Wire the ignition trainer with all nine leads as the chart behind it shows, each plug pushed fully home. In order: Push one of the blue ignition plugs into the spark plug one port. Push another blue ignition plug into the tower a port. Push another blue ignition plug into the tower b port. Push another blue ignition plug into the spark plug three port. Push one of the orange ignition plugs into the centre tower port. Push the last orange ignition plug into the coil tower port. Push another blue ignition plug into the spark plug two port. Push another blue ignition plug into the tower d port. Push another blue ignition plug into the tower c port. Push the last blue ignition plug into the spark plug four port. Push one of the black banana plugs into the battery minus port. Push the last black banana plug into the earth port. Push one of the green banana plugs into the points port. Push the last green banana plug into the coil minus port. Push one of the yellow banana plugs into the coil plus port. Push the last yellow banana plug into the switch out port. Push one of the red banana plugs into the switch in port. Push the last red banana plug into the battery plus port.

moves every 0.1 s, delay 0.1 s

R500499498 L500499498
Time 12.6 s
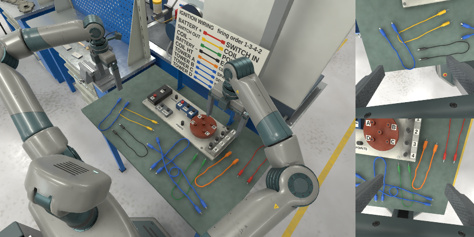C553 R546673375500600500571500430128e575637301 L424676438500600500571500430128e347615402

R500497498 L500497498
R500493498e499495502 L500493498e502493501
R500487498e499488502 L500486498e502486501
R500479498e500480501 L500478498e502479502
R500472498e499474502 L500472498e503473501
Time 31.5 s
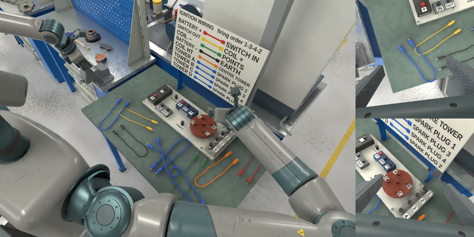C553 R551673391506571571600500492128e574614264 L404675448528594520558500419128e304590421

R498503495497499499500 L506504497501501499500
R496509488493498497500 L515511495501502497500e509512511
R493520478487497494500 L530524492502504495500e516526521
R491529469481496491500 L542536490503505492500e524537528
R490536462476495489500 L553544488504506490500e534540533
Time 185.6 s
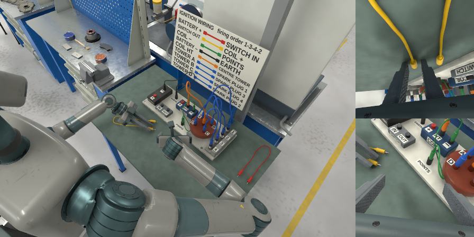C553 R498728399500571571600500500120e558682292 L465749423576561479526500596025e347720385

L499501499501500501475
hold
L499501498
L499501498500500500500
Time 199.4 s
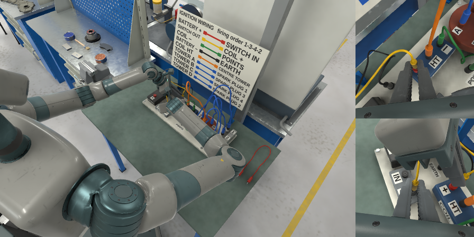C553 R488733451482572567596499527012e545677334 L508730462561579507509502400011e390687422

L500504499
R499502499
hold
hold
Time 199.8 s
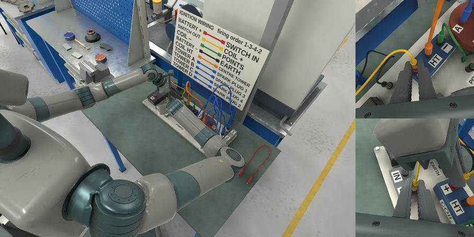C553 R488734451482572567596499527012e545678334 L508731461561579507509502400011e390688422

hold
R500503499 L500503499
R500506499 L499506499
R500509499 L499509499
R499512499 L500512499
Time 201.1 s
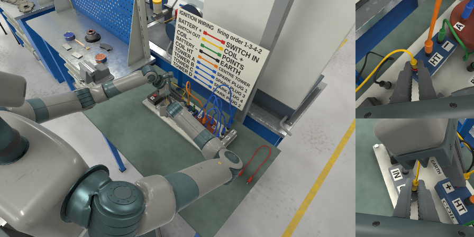C553 R488737451482571568596499527012e544680333 L508733461561579507509502400011e390689421

L499498499
hold
R499497499
hold
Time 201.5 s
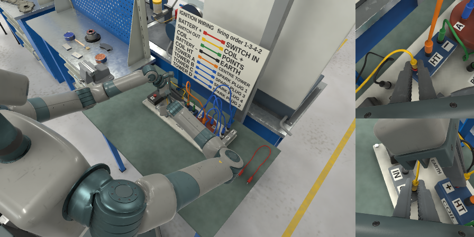C553 R488737451482572567596499527012e544680333 L508733461561579507509502400011e390689421

hold
R499497499500500500515 L499498499500500500515
R500497499501500500512 L499498499500500500512
hold
R500500499500500500500
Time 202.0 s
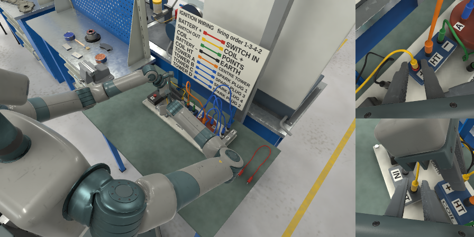C553 R488736451482572567596499527024e544679333 L508733461561579507509502400023e390689421

hold
hold
hold
R499497496 L497495498
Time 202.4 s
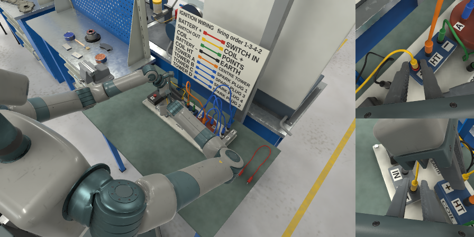C553 R488736451482572567596499527024e544679333 L508733462561579507509502400023e390689421

R500493492 L494490498501500500500
R502485485 L487482498
R504476479e516487490 L482473497
R506465474 L477462496
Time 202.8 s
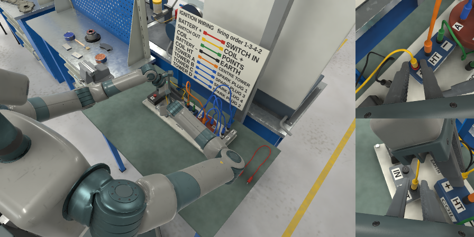C553 R488735449482572567596499527024e545679332 L507731461561579507509502400023e388688422

R507457471 L474453495
R508451468 L470447495
R509449464 L465446495
R511456455 L455455493
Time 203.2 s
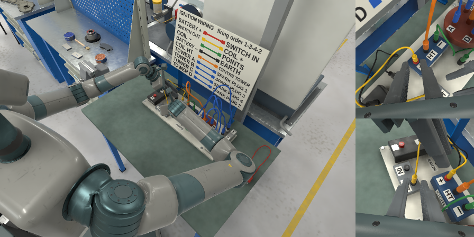C553 R490723441482572567596499526024e553673327 L499718460561579508509503400023e381686426

R514467445 L445467492
R517482436497501501500 L434484490
R521495430493502503500e527483446 L428499488499501499500
R524506428487505507500e525480446 L425512488499502498500
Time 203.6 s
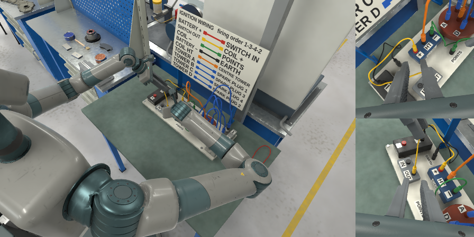C553 R495711425483572567597499526024e561667315 L483706458561579508509503400023e367683429

R527512429482507510500 L425523487499503497519
R529516430477510512500 L426529486499503497500
R530517431474511513500 L427533486499503496540
R531518431472512513500 L428534485499503496540
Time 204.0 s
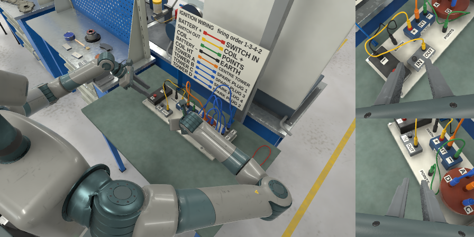C553 R504714400479582554598514516024e570659294 L457713454564577506507502400057e335687421

R532518431472513513500 L428534485499503496540
R534519434471514512500 L428533485499503496538
R537519438471514510513 L429533486499503496500
R544518448471514509500 L430533486500503496500
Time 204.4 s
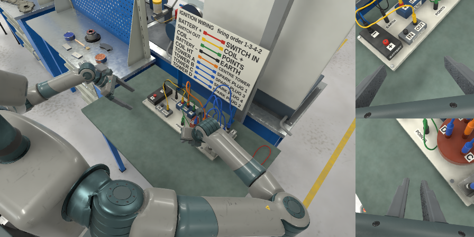C553 R514720379473591531596529496024e572653282 L434724450567574503504501400120e310685409

R552518458470514508520e503489494 L434531488500502496500
R560518470470515507500e502492508 L446525490500502497500
R567518478470515506500 L461518493
R571518484470515504500 L477510495
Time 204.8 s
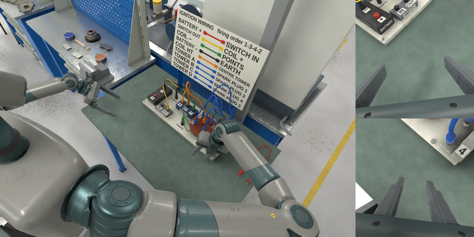C553 R528726367469595509591533474046e573650280 L416732447570571502502501400120e296679401

R572518486470514503500 L489505497
R572517487471514501500
R570516488471513500500
R565515489473512499500
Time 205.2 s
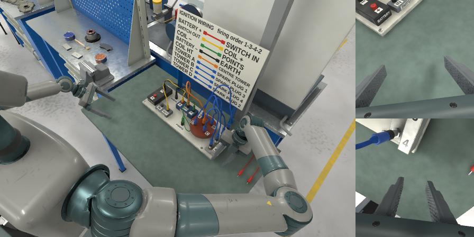C553 R554733362463591481582523448046e572652294 L410735446570571501501501400120e292677399

R559513489475511498500
R551511490478509498500
R541509492482507497500
R529506494487504497500
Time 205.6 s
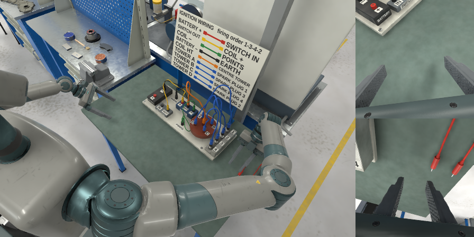C553 R573737358459583462575507434046e567655312 L410735446570571501501501400120e292677399

hold
hold
hold
hold
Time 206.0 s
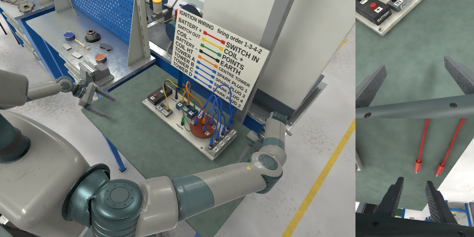C553 R578738357459580456573500432046e564656317 L410735446570571501501500400120e292676399

hold
hold
hold
R500503499500501500494
R500507499501501500482
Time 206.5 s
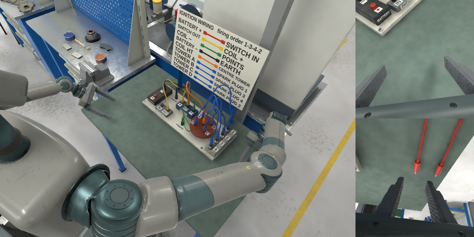C553 R578738357460580456574500432046e564656318 L410735446570571501501500400120e292677399

R500513499502500499500
R500517499502500498500
R500520499
R500521499501500499500e492508511
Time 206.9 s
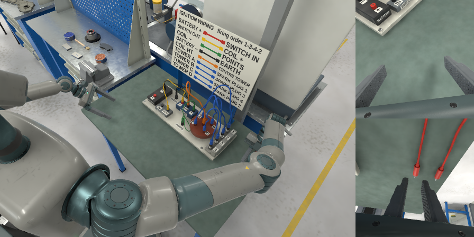C553 R579743358460581457573500432028e563659318 L410735446570571501501500400120e292677399

R500519499
R500516499501500499503
R499512499
R499508498500500500495
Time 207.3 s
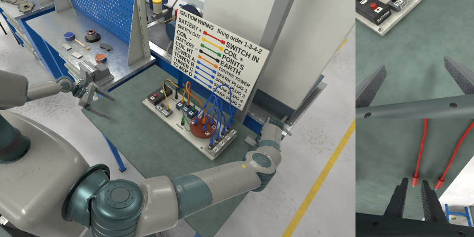C553 R579748358461582458573500432031e562660320 L410735446570571501501500400120e292677399

R499504498500500500500
hold
hold
R499501499500500500474
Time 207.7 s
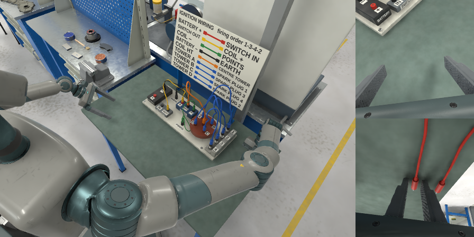C553 R579750358461582458573500432026e561661321 L410735446570571501501501400120e292677399

hold
hold
hold
hold
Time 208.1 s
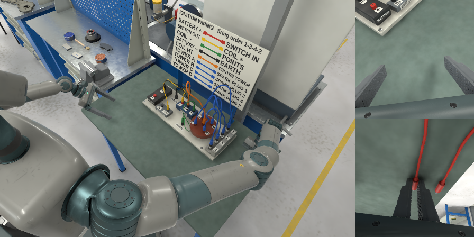C553 R579750358460581458573500432011e561661322 L410735446570571501501500400120e292677399

hold
R499494498
R499485498
R499467499501500500500
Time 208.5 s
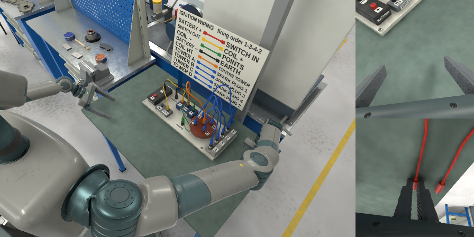C553 R579750358461582458573500432009e561661321 L410735446570571501501500400120e292677399

R498450499502499500500
R497433500504499501500
R496422500506498502500e521461471
R495414500507497502500e520456471
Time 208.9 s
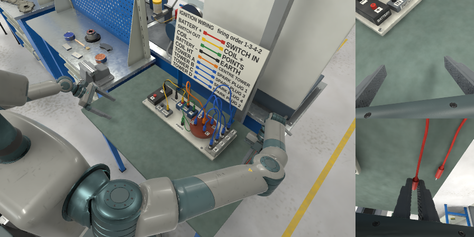C553 R578734358461583459574502433012e568651311 L410735446570571501501500400120e292676399

R495411500509496503500e518450473
R495411499511495503500e516449473
R496411497512495504500e512449471
R497411496513494504500e509447473 Le503504499
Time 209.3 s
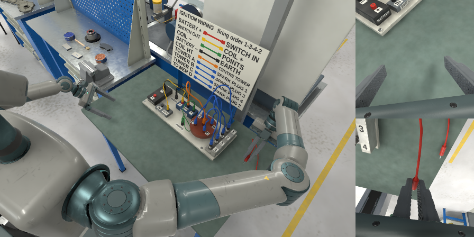C553 R577710358462586465576508436012e573639303 L410735446570571501501500400120e292677399

R498411495513494504500e506450475 Le503505499
R499411494513494503500e504451478
R498411493513494503500e501452477
R495411491513494502500e499453476
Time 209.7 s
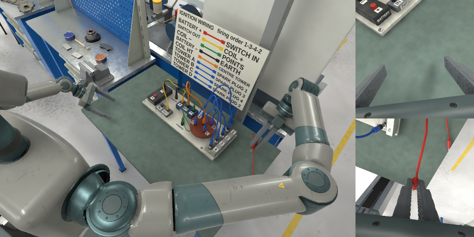C553 R577679357461589477580521444012e576619291 L410735446570571501501500400120e292677398

R492412489513494502500e497454476
R486415486513493502500e496460475
R481421484513493502500e495467472
R475435481513493501500
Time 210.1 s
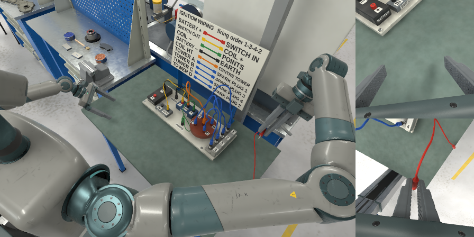C553 R575654355460591486583529452012e575608284 L410735446570571501501500400120e292677398

R470451478513493501500
R464469475513493501500
R459483473514494501500
R453493470514494501500
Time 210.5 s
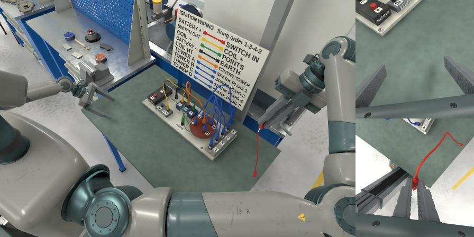C553 R566637349461592497586535464012e574603273 L410735446570571501501500400120e292677398

R447497469514494501500
R440499468513493501500
R436500473513493500500
R435500496513493500500
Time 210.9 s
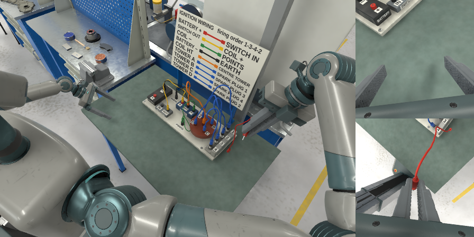C553 R548635338461592510589540477012e572610253 L410735446570571501501501400120e292678398

R436500522514493500500
R437500542514493500500
R437500552514494500500e505484536
R437499556514494499500e505481543
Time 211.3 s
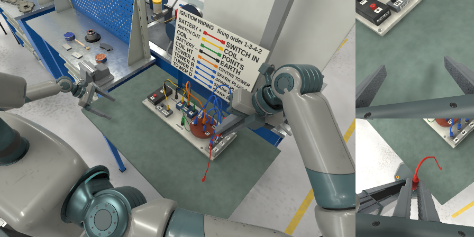C553 R531635342462590518591541488012e572609255 L410735446570571501501501400120e293678398

R437499556514494499500e504480548
R437499556515494498500e502480554
R437499556515494498500e500480557
R437499557515494498500e497480562
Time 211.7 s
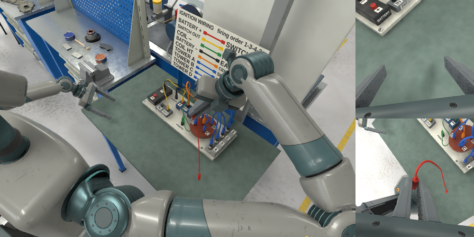C553 R509635363462588530592539502012e573601274 L410735446570571501501501400120e293677398

R437499558515494498500e493479566
R437499558515494498500e489481570
R437499558515494498500e485481571
R437499558515494497500e480482574
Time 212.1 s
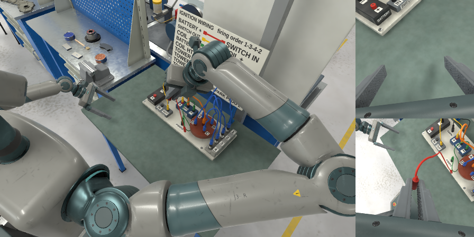C553 R490635381463584540593535513012e571594295 L410735446570571501501500400120e292677398

R437500558515494497500e475483575
R437499558515494497500e470484575
R438499558515494497500e465487574
R440499556514494496500e463490571
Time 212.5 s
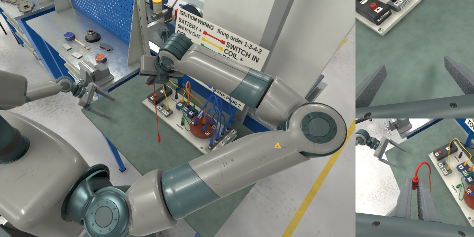C553 R474635398463579549593529523012e565589313 L410735446570571501501500400120e292677398

R443499554514495496500e462493566
R448499550515495496500e463496558
R452500547515495496500
R458504542515495495500
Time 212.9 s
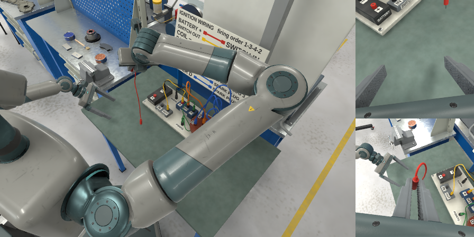C553 R454635418464572559593519533012e551585338 L410735446570571501501500400120e292677398

R463510538514496495500
R468519533514496495500
R473528530513496496500
R477536524511497496500
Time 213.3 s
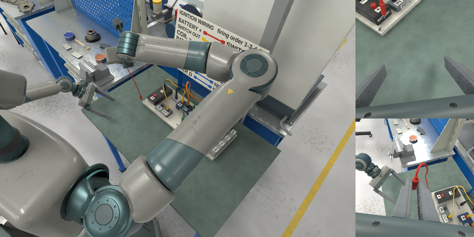C553 R444638429465566566592509539012e544587348 L410735446570571501501500400120e292677398

R482538520509498497500e485537529
R486531513507498498500e489530521
R490523508505499499500
R494513504503499499500
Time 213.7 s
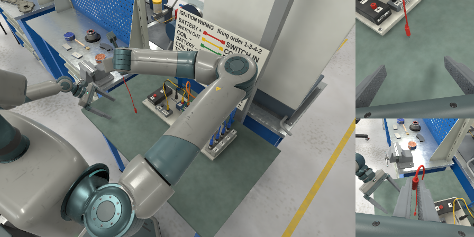C553 R437649436466561572591501542012e539598357 L410735446570571501501500400120e292677398

hold
hold
hold
R501499498
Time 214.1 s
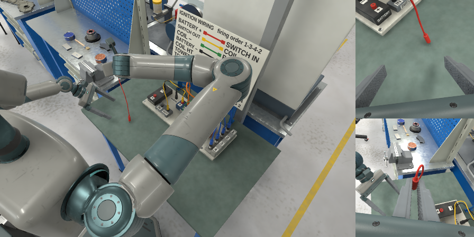C553 R436653438466559573590499543012e538601359 L410735446570571501501500400120e292677398

R501499498
hold
hold
R501499498
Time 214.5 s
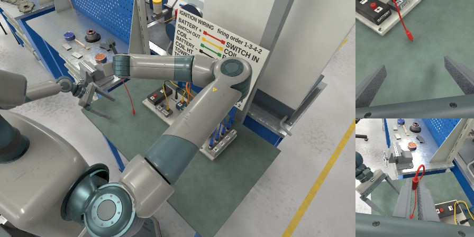C553 R436653438466559573590499543012e538601359 L410735446570571501501500400120e292677398

R502499498 L501499498
hold
hold
hold
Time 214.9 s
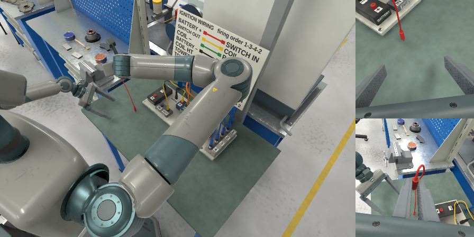C553 R436653438466559573590499543012e538601359 L410735446570571501501500400120e292678398

hold
hold
hold
hold
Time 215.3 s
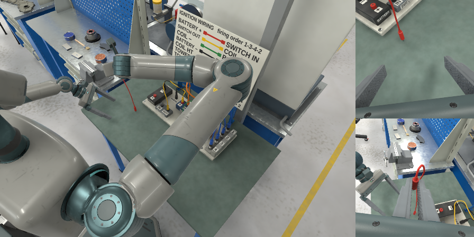C553 R436653438466559573590500543012e538601359 L410735446570571501501500400120e292678398

hold
hold
hold
hold
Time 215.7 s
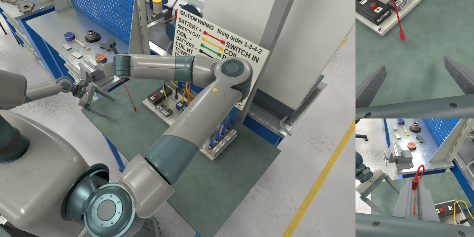C553 R436653438466559573590500543012e538601359 L410735446570571501501500400120e292678398

hold
hold
hold
L505501500500500500493
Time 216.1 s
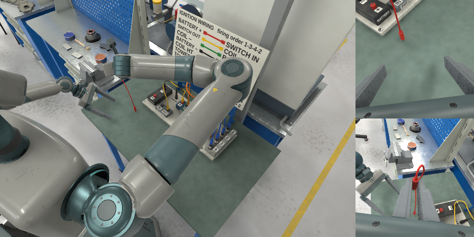C553 R436653438466559573590500543012e538601359 L410735446570571501501500400120e292678398

L512503502500500499477
R501499498 L521507506
L529510509501500499483
R501499498 L536512511501500499500
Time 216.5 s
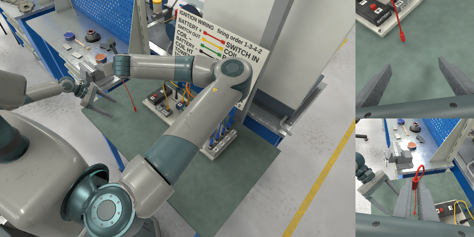C553 R436653438466559573590499543012e538601359 L413737447571571501501500400097e295680399

L538514512501499499484
L539514512501499499500
L538513511501499499487
L535510509501500499500
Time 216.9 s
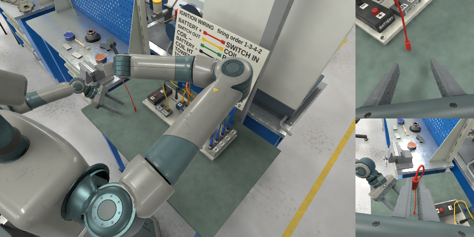C553 R436653438466559573590500543012e538601359 L425741451572570501501501400064e306689402

L531507506501500499488
L527504503
L523503501501499500496
L519501500
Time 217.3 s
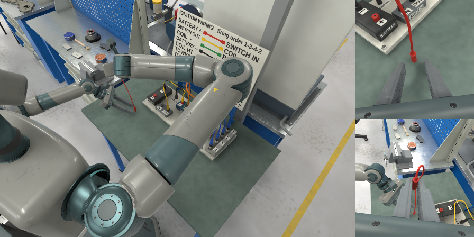C553 R436653438466559573590499543012e538601359 L435744454573569502501501400039e316694404

L514501499500500500500
L509500499500500500500
L504499499
hold
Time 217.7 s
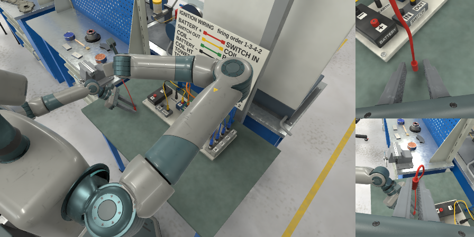C553 R436653438466559573590500543012e538601359 L440745454573569502501501400035e320696405

L500498498500500500465
hold
hold
L501499499
